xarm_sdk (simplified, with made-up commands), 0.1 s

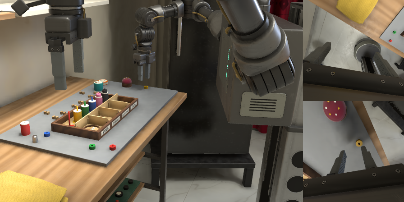R 438 -499 78, 0 0 -100, -58 -81 0, 39. L 499 405 352, 0 0 -100, 0 -100 0, 110. Camera 284 1044 549, 7 -93 -36, -100 -8 2
right.set_servo_cartesian([438.3, -498.8, 78.0, -179.8, 0.0, -35.5])
right.set_gripper_position(303)
left.set_servo_cartesian([498.7, 404.9, 352.2, 180.0, 0.0, 0.0])
left.set_gripper_position(850)

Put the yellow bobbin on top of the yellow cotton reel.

right.set_servo_cartesian([430.3, -513.6, 67.8, -180.0, -0.1, -35.5])
left.set_servo_cartesian([499.0, 405.2, 351.9, 180.0, 0.0, 0.0])
